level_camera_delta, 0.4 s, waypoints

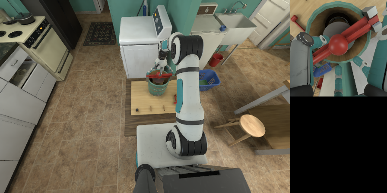R 137 724 699, 0 100 0, -5 0 100, 75, tips 0 -45 147, 113 -37 129, 26 37 146, -27 37 147, -113 -37 129. Base. Camera 1039, 0 86 50, 100 0 0

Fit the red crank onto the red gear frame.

R500500500500500498500t500499499i499500500m500500500r500500499l499500500 B474450499
